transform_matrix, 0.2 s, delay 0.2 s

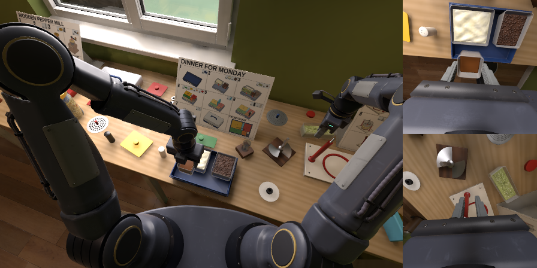R 496 -418 169, 0 1 -100, 84 -55 -1, 24. L 331 82 160, 0 1 -100, -24 -97 -1, 57. Base. Head 5 57. Camera 43 5 798, 54 5 -84, 9 -100 0
right matrix: 0.548 0.836 -0.005 0.496 0.836 -0.548 0.005 -0.418 0.002 -0.007 -1.000 0.169; gripper: 0.024
left matrix: 0.970 -0.244 0.004 0.331 -0.244 -0.970 0.009 0.082 0.002 -0.010 -1.000 0.160; gripper: 0.057
base: 0.000 0.000 0.000
head: 0.086 0.996

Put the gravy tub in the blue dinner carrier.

right matrix: 0.548 0.836 -0.005 0.496 0.836 -0.548 0.005 -0.419 0.001 -0.007 -1.000 0.169
left matrix: 0.970 -0.245 0.004 0.310 -0.245 -0.970 0.003 -0.011 0.003 -0.003 -1.000 0.156; gripper: 0.047
head: 0.089 0.995
